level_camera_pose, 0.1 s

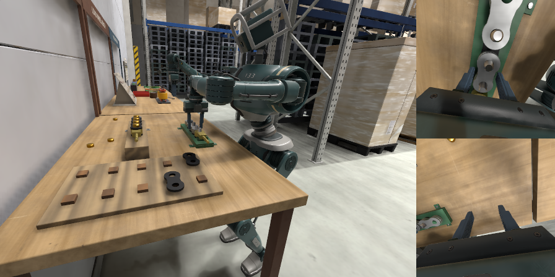R -213 144 1231, 0 100 -1, -28 1 96, 55. L -53 256 897, 0 100 0, 95 0 33, 48. Base. Camera 307, 1 33 94, 100 -4 0
R447536558500600499472501596055 L487564474500600500595500533048 B500500500

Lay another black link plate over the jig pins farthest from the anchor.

L487562474500600500595500533048
